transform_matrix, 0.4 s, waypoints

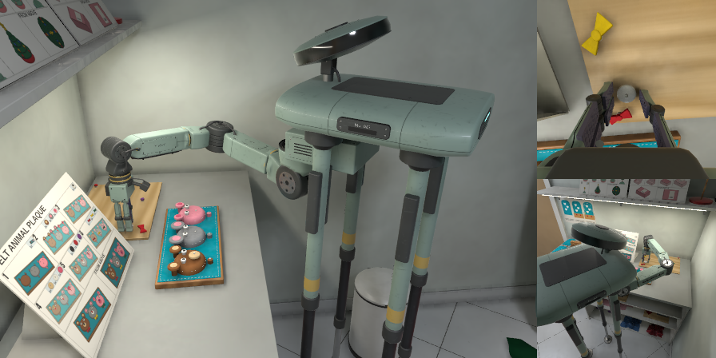R 696 273 34, 0 0 -100, 53 -85 0, 42. Base. Camera -307 1060 752, 47 -77 -43, -85 -52 1
matrix: 0.845 0.534 -0.005 0.696 0.534 -0.845 -0.001 0.273 -0.005 -0.002 -1.000 0.034; gripper: 0.042
base: 0.000 0.000 0.000

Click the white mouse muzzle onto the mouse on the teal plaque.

matrix: 0.845 0.534 -0.003 0.696 0.534 -0.845 0.000 0.273 -0.003 -0.001 -1.000 0.031; gripper: 0.021
